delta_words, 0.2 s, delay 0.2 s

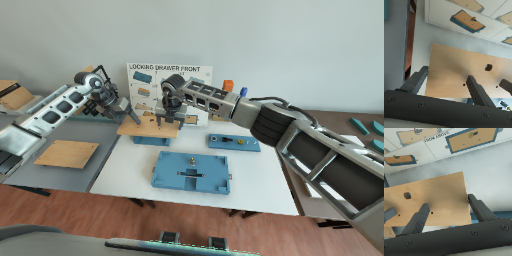R -97 419 377, -20 97 12, 97 21 -7, 82. L -281 418 393, 21 97 7, 97 -21 -10, 81. Base. Camera 532, 0 76 65, 100 0 0

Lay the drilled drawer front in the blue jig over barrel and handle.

R right 45 up 14 near 51 tipleft 2 close 2 L right 60 up 13 near 51 cw 1 tipright 2 close 2 B500500500
